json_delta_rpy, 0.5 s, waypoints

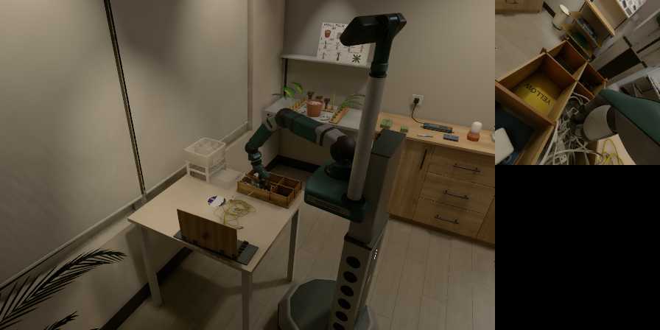R 552 -136 53, 17 9 -98, -98 8 -17, 0, tips 14 44 124, 24 48 125, 5 50 126. Base. Camera -329 1239 1151, 50 -70 -51, -82 -58 0

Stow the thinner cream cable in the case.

{"arm": {"position": {"x": 3.8, "y": 0.5, "z": 6.4}, "grip": 0.20, "thumb": {"thumb_x": 0.5, "thumb_y": -17.7, "thumb_z": 0.6}, "index": {"index_x": 0.1, "index_y": 15.8, "index_z": 0.9}, "middle": {"middle_x": 1.6, "middle_y": 16.0, "middle_z": -0.2}}, "base": {"forward": 0.1, "left": 0.0, "turn_left": 0.0}}
